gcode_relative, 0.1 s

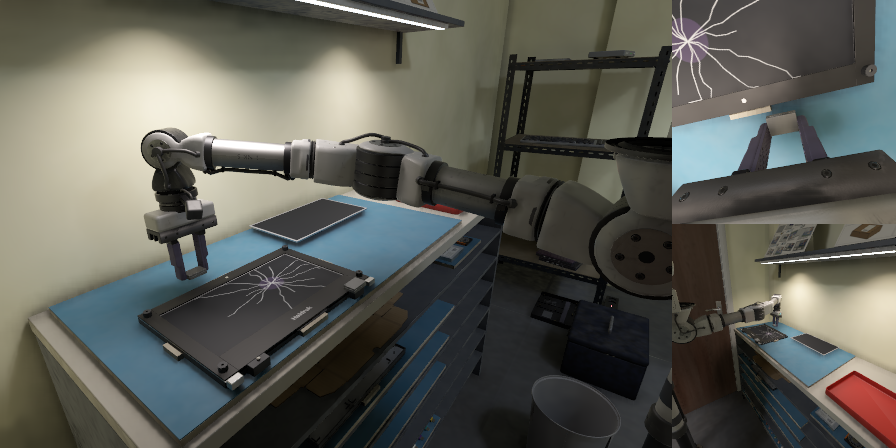R 901 133 52, -5 1 -100, 11 99 1, 35. Base. Camera 337 512 376, 50 -79 -36, -85 -53 -2

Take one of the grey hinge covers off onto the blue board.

G91 G1 X0.9 Y-0.4 Z-7.9 A0.0 B0.0 C0.0 S0.0
